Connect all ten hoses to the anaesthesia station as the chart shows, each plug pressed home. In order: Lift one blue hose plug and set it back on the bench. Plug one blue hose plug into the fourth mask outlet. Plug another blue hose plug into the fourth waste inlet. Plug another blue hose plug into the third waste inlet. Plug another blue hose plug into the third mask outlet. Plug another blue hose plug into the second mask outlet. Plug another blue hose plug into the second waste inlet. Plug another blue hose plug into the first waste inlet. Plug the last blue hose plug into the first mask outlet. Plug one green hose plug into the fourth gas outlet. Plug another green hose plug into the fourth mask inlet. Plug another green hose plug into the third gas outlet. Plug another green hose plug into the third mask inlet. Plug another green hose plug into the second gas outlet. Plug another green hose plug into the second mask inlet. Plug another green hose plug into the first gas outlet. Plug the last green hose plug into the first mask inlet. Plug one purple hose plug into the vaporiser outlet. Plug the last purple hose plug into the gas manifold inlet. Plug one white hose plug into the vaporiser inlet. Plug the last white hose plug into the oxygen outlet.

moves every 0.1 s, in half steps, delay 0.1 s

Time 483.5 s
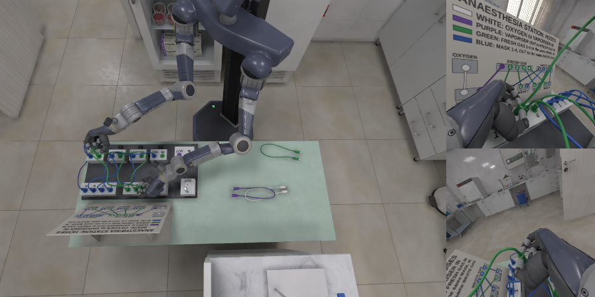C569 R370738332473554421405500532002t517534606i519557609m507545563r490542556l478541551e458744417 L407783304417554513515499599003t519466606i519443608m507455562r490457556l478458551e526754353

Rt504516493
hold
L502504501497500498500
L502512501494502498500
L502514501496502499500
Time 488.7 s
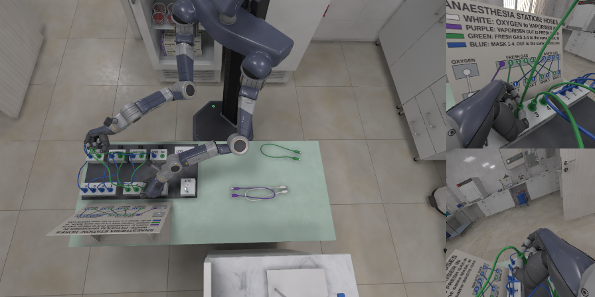C569 R370738332473554421405500532002t519534606i519556608m507545563r490542556l478541551e458744417 L409789303432573510515501599003t519466606i519443608m507455563r490457556l478458550e523749350

Lt501483491i503517489
L507504504
L505512503t501482491i503518488r499500499
L505520503
L505524503
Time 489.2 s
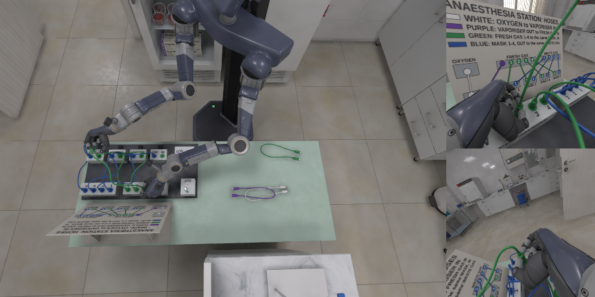C569 R370738332473554421405500532002t519534606i519556608m507545563r490542556l478541551e458744417 L409789304432573509515502599002t519466606i520443608m507455563r490457557l478459551e523749350

L505526503
L507526504
L507518504
L507510504
L507504504
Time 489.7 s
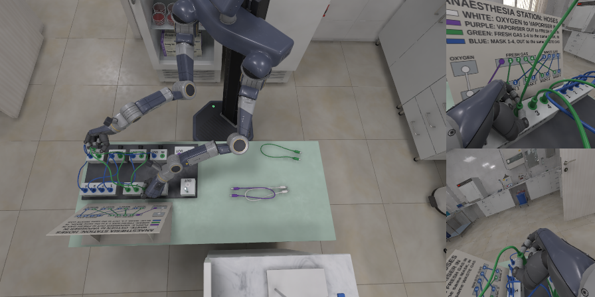C569 R370738332473554420405500532002t519534606i519556608m507545563r490542556l478541551e458744417 L409791304432572509516502599002t519465606i518442608m507455563r489457556l478459551e523750350

hold
Rt501515494
hold
hold
Lt500485492i504518488
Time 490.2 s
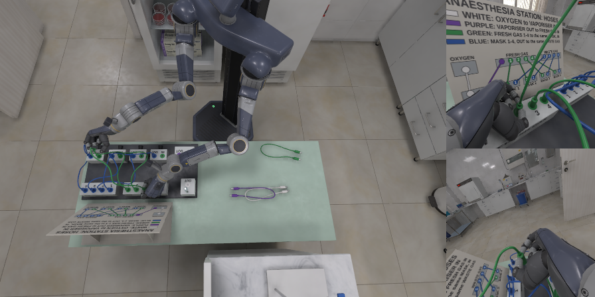C569 R370738332473554421405500532002t519533607i519556608m507545563r490542556l478541551e458744417 L409790304432573509516502599002t519465606i518442608m507455563r489457556l478459551e523750350

L508502503t500492497i502509495
L508500503t500501500i500501500
L505498503t500502500i499499500
L506498502t500503500i499497500
L513488502t500503500i500496500
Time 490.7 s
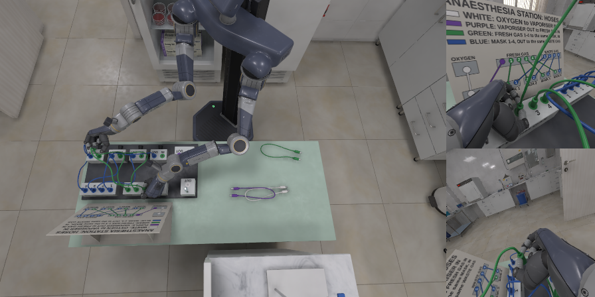C569 R370738332473554421405500532002t518533607i519556608m507545563r490542556l478541551e458744417 L410790304433573510515501599004t519467607i518441609m507455563r489457556l478459551e523750350

L519478501t499506498i499491499m500501503r500501502l500500502
L513482502t498506500i499493499m500502507r501503504l501503503e512492493
Lt498503500i499496499m500502507r500502507l501502505e502492497
Lm500501507l500501502
Rt502516492i504483487 Lm500500505r500500504l500500502
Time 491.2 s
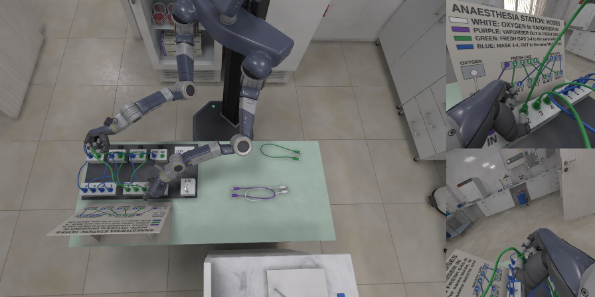C569 R371737332473554421405500532002t518533607i519556608m507545563r490542556l478541551e458744417 L413787303433573509515501599014t518474606i517432608m507457569r490459560l478461554e527749349

Ll501500502
Lr500500502l501500502
Lr500500502l501500502
Ll500500502
hold
L506492502
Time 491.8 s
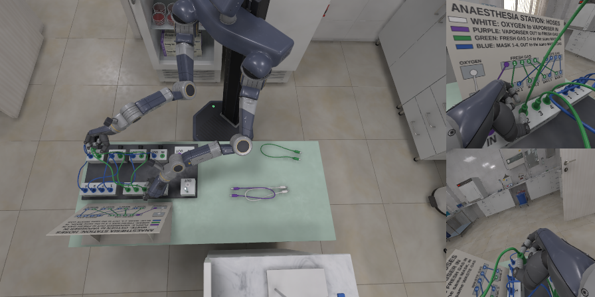C569 R370738332473555421405500532002t518533607i519556608m507545563r490542556l478541551e458744417 L413788303432573510515501599013t517473606i517433608m507457574r490459565l479461558e527749349

L521476502
L538462504499502502500
L553452514501506503500
R509498508 L561448524501508503500e568492493
R531498519 L564448531501510503500
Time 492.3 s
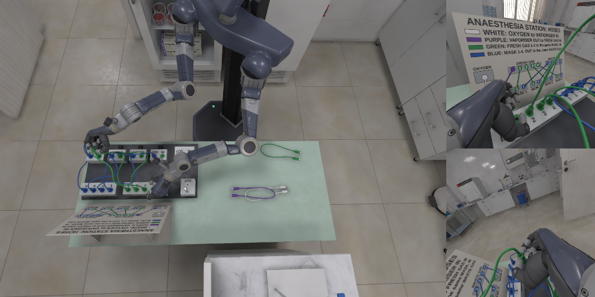C569 R370738332473554421405500532002t518533607i519556607m507545563r490542556l478541551e458744417 L420780304432572511517501599013t517473606i517433608m507457574r490459566l478461559e535749348

R555500530501500498500 L563450535502512504500
R575502536e556528521 L564450538502514504500
R581512541502500497500 L564452538502514504500
R577536540 L562450537502514504500e567480509
R564560534504500498500 L562452537502514504500e565478510
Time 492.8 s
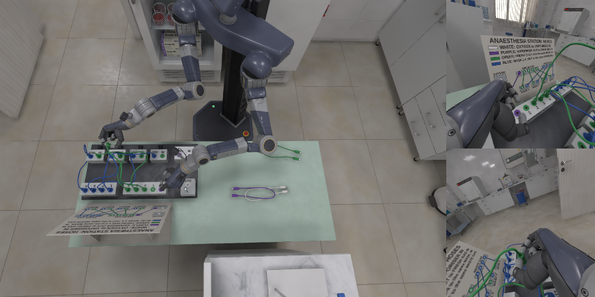C569 R386739339474556421405501532002t518533607i519556607m507545563r490543556l478541551e471751422 L438766313431570518527501596013t517473606i517433608m507457574r490459566l478461559e556748350

R546580524504500498500 L562452537502514504500e565480515
R530590516502500497500 L562452537503514502500e564480519
R520596513502500497500 L562450537503514502500e559480523
R515598510 L562450537502514504500e556484528
R512598508501500498500 L562450537502514504500e555486530
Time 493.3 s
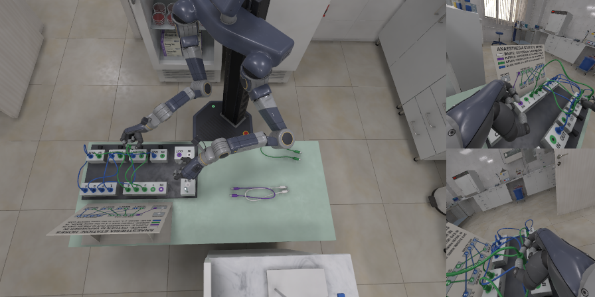C569 R398761345475558423405502532002t518533607i519556607m507545563r490543556l478541551e477765435 L456753323431567528538500592013t517473606i517433608m507457574r490459566l478461559e574743355

R508590506501500498500 L557454534502512504500e546488529
R504568505t501518490i503484490 L543464526502510504500
R501544503 L527478518502506501500
R499520502 L512490508
L502496504
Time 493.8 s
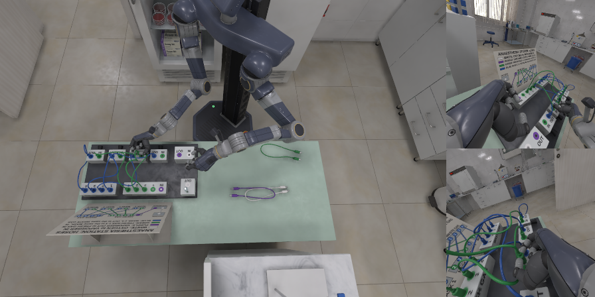C569 R400782346476559423405503532002t518534606i519556608m507545563r490543556l478541551e476771443 L469743330432564535546500589013t517473606i517433608m507457574r490459566l478461559e585740362

hold
hold
hold
hold
hold
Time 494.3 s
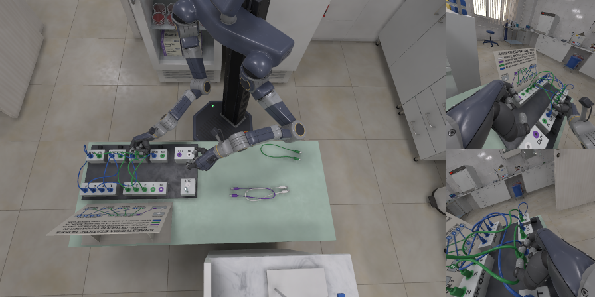C569 R400783346476559423405503532002t517534606i519556608m507545563r490543556l478541551e476771443 L470743330432564536547500588013t517473606i517433608m507457574r490459566l478461559e585740362

R501506503497500498500
R502514501494500494500
R502514501
R501510503
R501510503
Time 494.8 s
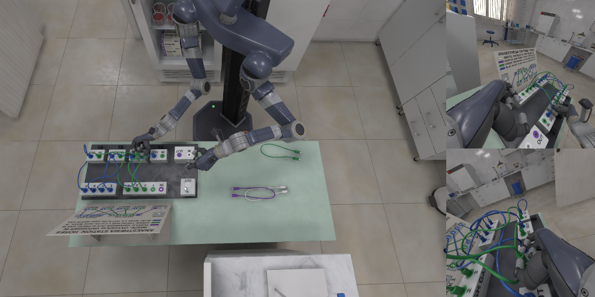C569 R401785345477558422405506532002t517534606i519556608m507545563r490543556l478541551e476772444 L470743330432564536547500588013t517473606i517433608m507457574r490459566l478461559e585740362

R499510502
hold
hold
R501502503
hold
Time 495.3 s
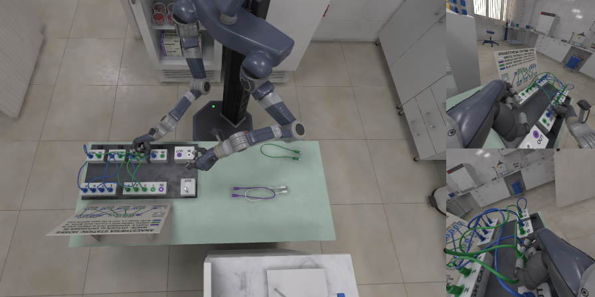C569 R401787345477558422405506532002t517534606i519557608m507545563r490543556l478541551e475772444 L470743330432564536547500588013t517473606i517433608m507457574r490459566l478461559e585740362

Rt502516492l500501500
R501502503509498497500t502514493i502486491r500501499
R501504506522498493500t502512494i502487492
R501506506526498491500t502511495i502488493
R504510505524498492500t501510496i502489494
R504510505515500496500t501509496i502489494
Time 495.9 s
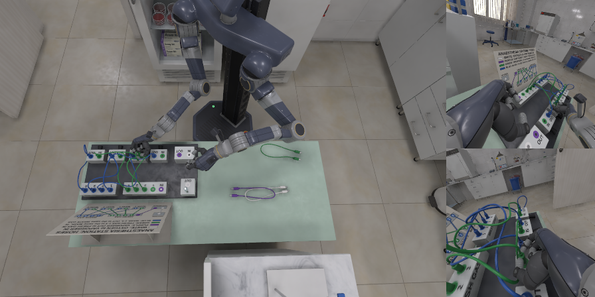C569 R401788346482569430405506531002t518534606i518557609m507545563r490543556l478542551e475769440 L470743330432564536547500588013t517473606i517433608m507457574r490459566l478461559e585740362

R504506505507500497500
Ri500490494
Rt501508496
Rt501510495i503488493
R505504503t502515492i504483489r500500501l501499501
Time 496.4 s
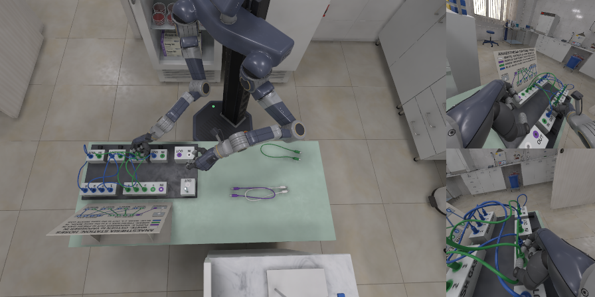C569 R401788346482573433405506532003t518534606i518558609m507545563r490543556l478542551e475767438 L470743330432564536547500588013t517473606i517433608m507457574r490459566l478461559e585740362

R506504502t502518490i504481487l501499500
R504510501
R505520503r500500499
R507526504
R507528504
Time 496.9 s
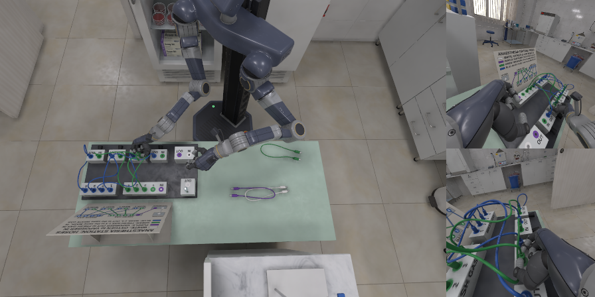C569 R401789346482572433405506532002t518534606i518557609m507545563r490543556l478541551e475768438 L470743331432564536547500588013t517473606i517433608m507457574r490459566l478461559e585740362

R505526503
hold
R506516506
R506508506
R506506506
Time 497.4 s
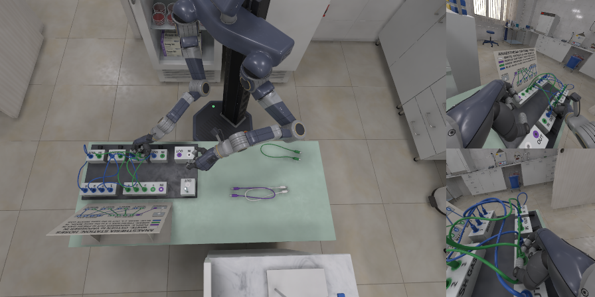C569 R401790345482572433405506531002t518534605i518557609m507545563r490543556l478541551e475768438 L470743330432564536547500588013t517473606i517433608m507457574r490459566l478461559e585740362

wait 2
R507504504t502516492i504483489r500500501
R507502504t501507497i502493495m500499505r500498503l500500503
Rt500497500i500505498m500498508r500499505l501498507
R506500506t500493502i499509499m500499507r500498505l500498505
R505488513t499492502i498510499m500500506r500499504l500499503
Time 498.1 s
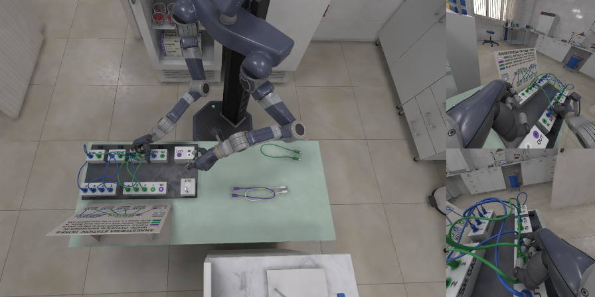C569 R401790346483573434405506532002t518534605i519559608m507544567r490541559l478541554e475768438 L470743330432564536547500588013t517473606i517433608m507457574r490459566l478461559e585740362

R505478521t498491502m500500504r500500502l500500502
R504486515t498493500i500502500r500500502
R502496508t498495500r500500502
Rt500501499r500500502l500500502
R499498502i500499500r500500502
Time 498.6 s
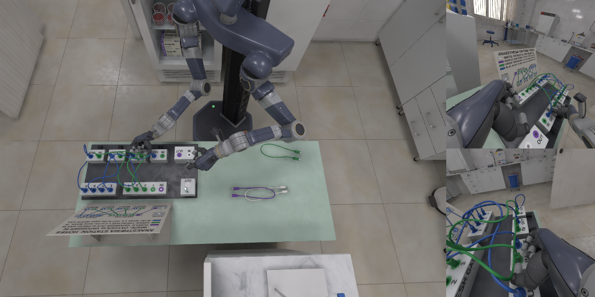C569 R402787349483573434405506531017t517524607i517568608m507543574r490541564l478539558e476769440 L470743331432564536547500588013t517473606i517433608m507457574r490459566l478461559e585740362

Rt501503500
Rr500499501
Rt500501500l501500500
R501498503t500498500i500502500 Lt500498500i500502500
R503490509 L503502502496502495500t500498499i500502499
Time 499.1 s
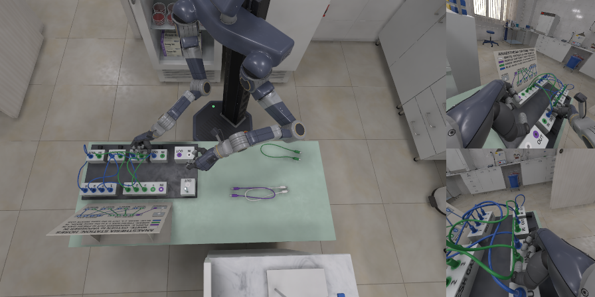C569 R402787348483573434405506531013t517527606i517567607m507543574r490540566l479539560e476769440 L470743330432564536547500588013t517473606i517433608m507457574r490459566l478461559e585740362

R505478521e513502506 L510508500493506488500t500499500i500501500
R504462529499496502500e513502509 L516512498489508481500t500499499i500502499
R501450534499492502500 L520514499485510473500t500497499i500504499m500500498r500500498l501500499
R498442532499488502500 L520516499483512472500t500500501i500500501m500500499r500501500l501500500
R494440530499484502500 L520518499483512472500t500501501i500499501m499500501r500500501l500500501
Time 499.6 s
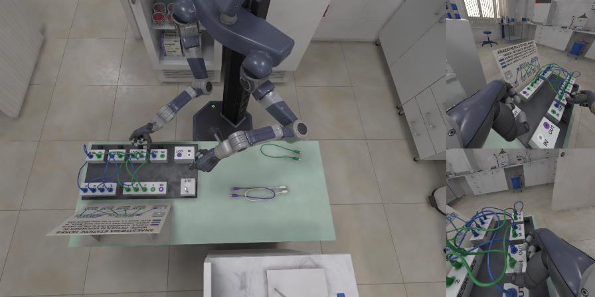C569 R403778355485572433404505527017t517524606i517569608m507543574r490540566l479539560e478770442 L474746329447578533553500585009t517470605i518436607m507457573r490459565l479461559e586734360

R492438526497482501500 L521518497481510470500l500500501
R492438523497480501500 L521518497480510472500e502458487
R490438525496480502500 L520518499479512474500
R490440529496480502500 L520518499479512474500
R486444534496478502500 L520516499479512474500
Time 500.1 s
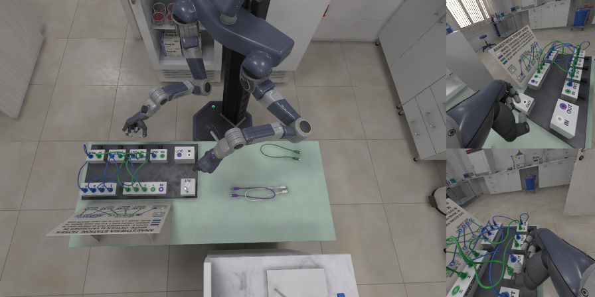C569 R402761361496571429401504510017t517524606i517569608m507543574r490540566l479539560e477770441 L481753328473594521562501579011t517472607i518435608m506457574r490460566l479461559e586724356

R484450538496478502500 L520516499479510474500
R482458544497478501500 L520518499479510474500
R481464550497476501500 L520518499478512475500e497470493
R479470556497476501500 L520518499478512475500
R478476560497478501500 L520518499477510477500
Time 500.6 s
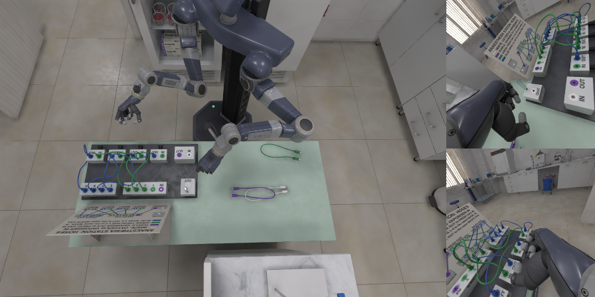C569 R398749373511569428401503487017t517524606i517569608m507543574r490540566l479539560e470768437 L487758326498600502570500571011t517472607i518435608m506457574r490460566l479461559e585717354

R477484562496480502500 L520518499475510476500
R475490563496480502500 L520518499475512476500
R475492563497480501500e457490488 L520518499474512478500
R476492564497480498500e452484485 L520518499474512478500
R476492564496478499500e446484487 L520518499475510480500
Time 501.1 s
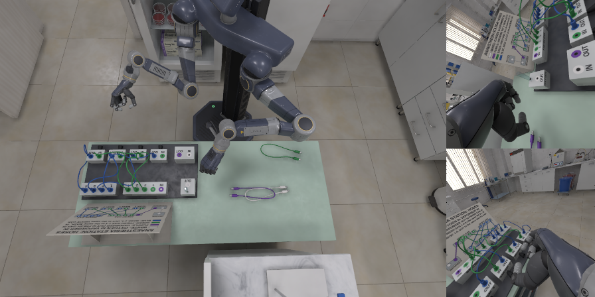C569 R392745389524567430405501468017t517524606i517569608m507543574r490540566l479539560e460767435 L494764324518596477577500563011t517472607i518435608m506457574r490460566l479461559e584712353

R476494564497478501500 L520518499475510480500
R476494564497480501500 L520518499473512479500
R475492563497480501500 L520518499473512479500e493494493
R479494553498484499500 L517516500477508484500e494496494
R484496538498488499500e448514537 L512510501483506489500
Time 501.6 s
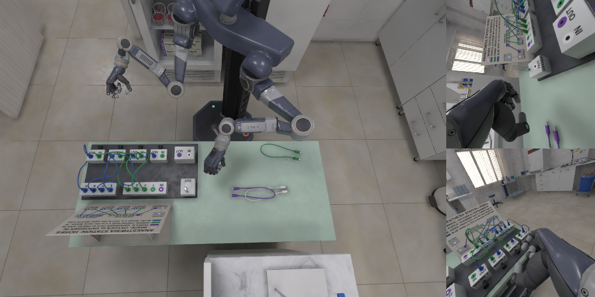C569 R386743406537565434413500451017t517524606i517569608m507543574r490540566l479539560e443762433 L500768321532582452584500555011t517472607i518435608m506457574r490460566l479461559e583710352

R493496522e465526551 L506506502490504493500
Re486514527
L503500502
hold
hold
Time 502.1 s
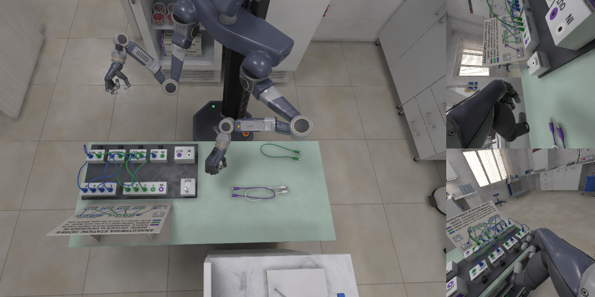C569 R385743410540564435415500447017t517524606i517569608m507543574r490540566l479539560e435765440 L501770321534578446585500553011t517472607i518435608m506457574r490460566l479461559e582710352

R501500503
R501500503500498500500
R502500504
hold
R501500503
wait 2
B500500501
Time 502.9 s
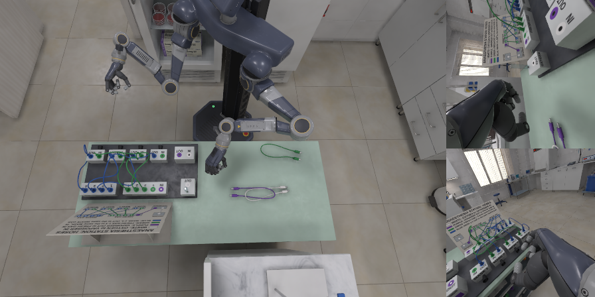C569 R385743410541564435416500446017t517524606i517569608m507543574r490540566l479539560e435765440 L501770321534578447585500553011t517472607i518435608m506457574r490460566l479461559e583710352

B499500507
B498501518
L501498503 B496502530
B495502540
B494502550
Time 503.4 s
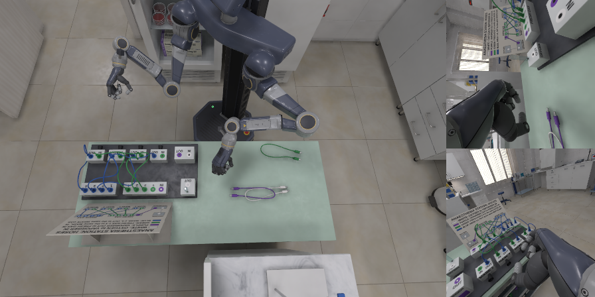C569 R390743402545564438419500441017t517524606i517569608m507543574r490540566l479539560e438765436 L512770321537578449581500559011t517472607i518435608m506457574r490459566l479461559e589710356

B493503558
B492503564
B492503570
B491503574
B491504576
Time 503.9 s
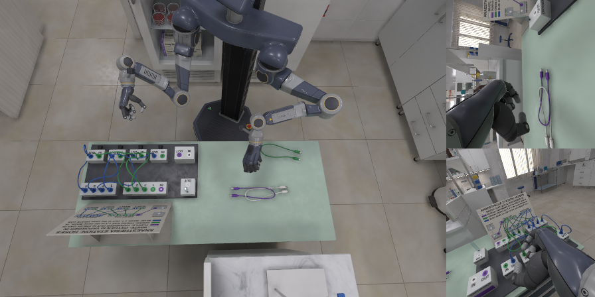C569 R412743376559564451436500423017t517524606i517569608m507543574r490540566l479539560e449765422 L550770327548578460564500577011t517472607i518435608m506457574r490459566l479461559e615710378

B491504576
B491503575
B491503572
B492503567
B493503560
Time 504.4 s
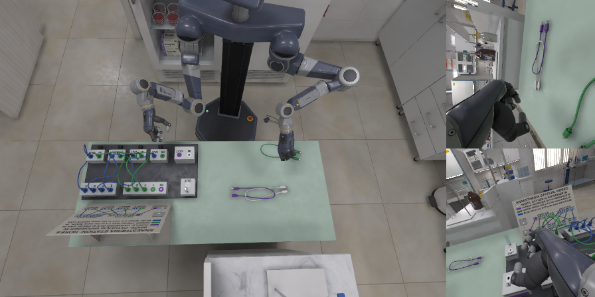C569 R446743354570564470461500408017t517524606i517569608m507543574r490540566l479539560e468765408 L592770346558578475540500592011t517472607i518435608m506457574r490460566l479461559e640710414

B494502552
B495502543
B496502534
B497501523
B498501511
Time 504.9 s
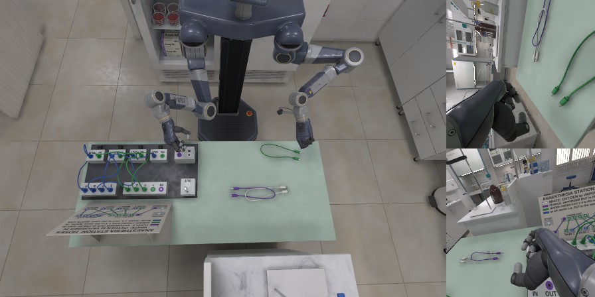C569 R468743345574565482477500403017t517524606i517569608m507543574r490540566l479539560e483765402 L614770363561578485524500597011t517472607i518435608m506457574r490460566l479461559e650710440

hold
hold
hold
hold
hold
